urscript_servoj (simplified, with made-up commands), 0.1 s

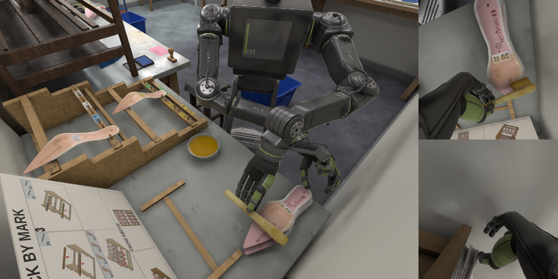R joints 63 -5 -92 75 -20 -46 14, 564 219 842, 96 -1 -27, 4 99 10, 40, tips 15 19 125, 24 74 125, 7 74 125, -10 40 66, -22 39 59. L joints 79 12 -74 63 -119 69 34, 696 31 891, 88 -28 -38, 39 -4 92, 4, tips 13 -39 123, 22 -56 126, 4 -59 126, -12 -59 121, -28 -65 110. Torso joints 328. Base. Camera 928 -16 1387, -65 -16 -75, -23 97 -1
right: servoj([1.0971, -0.0921, -1.6135, 1.3118, -0.3535, -0.7969, 0.2530])
right: rq_move(149)
right: set_thumb([0.015, 0.019, 0.125])
right: set_index([0.024, 0.074, 0.125])
right: set_middle([0.007, 0.074, 0.125])
right: set_ring([-0.010, 0.040, 0.066])
right: set_little([-0.022, 0.039, 0.059])
left: servoj([1.3850, 0.2171, -1.2878, 1.0934, -2.0745, 1.2119, 0.6018])
left: rq_move(245)
left: set_thumb([0.013, -0.039, 0.123])
left: set_index([0.022, -0.056, 0.126])
left: set_middle([0.004, -0.059, 0.126])
left: set_ring([-0.012, -0.059, 0.121])
left: set_little([-0.028, -0.065, 0.110])
set_torso([0.328])
set_base([0.000, 0.000, 0.0000])

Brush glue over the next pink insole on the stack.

right: servoj([1.0889, -0.0907, -1.6129, 1.3031, -0.3608, -0.7871, 0.2669])
right: rq_move(147)
right: set_thumb([0.025, 0.019, 0.125])
right: set_index([0.023, 0.075, 0.125])
right: set_middle([0.007, 0.075, 0.125])
right: set_ring([-0.010, 0.040, 0.067])
right: set_little([-0.021, 0.039, 0.059])
left: servoj([1.3836, 0.2059, -1.2947, 1.1165, -2.0875, 1.2206, 0.6390])
left: rq_move(255)
left: set_thumb([0.014, -0.051, 0.118])
left: set_index([0.021, -0.049, 0.124])
left: set_ring([-0.011, -0.053, 0.119])
set_base([0.000, 0.000, 0.0001])
